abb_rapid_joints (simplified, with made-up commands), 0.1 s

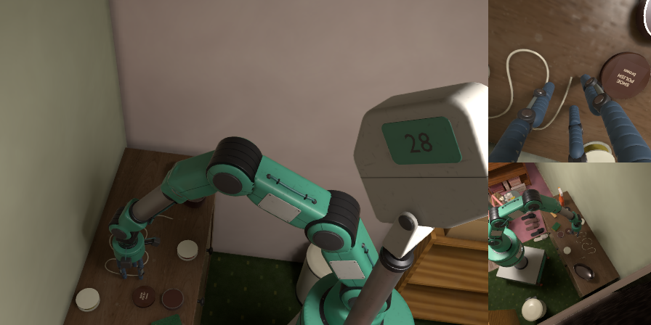R joints -26 32 28 85 0 34 -77, 685 325 832, 0 0 -100, -97 -23 1, 48. Torso joints 147. Camera -114 807 2440, 41 -53 -74, -73 -68 8
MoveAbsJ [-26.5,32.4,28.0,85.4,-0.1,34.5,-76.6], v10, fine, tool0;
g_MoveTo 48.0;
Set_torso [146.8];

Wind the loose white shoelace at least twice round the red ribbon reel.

MoveAbsJ [-26.4,33.4,28.5,85.0,-0.2,33.2,-76.6], v80, fine, tool0;
g_MoveTo 33.7;
